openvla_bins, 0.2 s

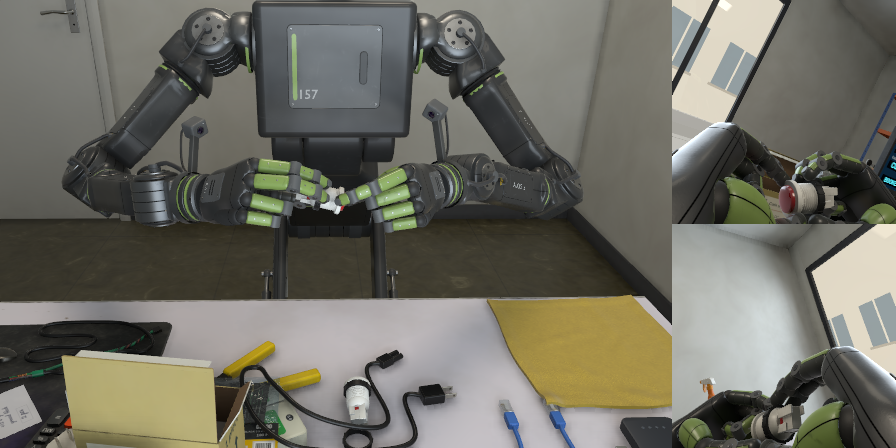R -24 -35 696, 97 20 12, 17 -24 -96, 28, tips 15 25 124, 24 68 125, 6 68 125, -10 41 61, -22 40 55. L 9 -29 701, -96 27 -12, -12 1 99, 14, tips 15 -27 124, 15 -68 125, 7 -45 63, -10 -43 56, -22 -42 51. Camera 499, 1 -91 -42

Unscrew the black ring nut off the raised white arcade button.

127 128 129 96 120 124 36 128 128 128 128 128 128 128 128 128 128 128 128 128 128 128 128 128 128 161 135 132 1 128 128 128 128 128 128 128 128 128 128 128 128 128 128 128
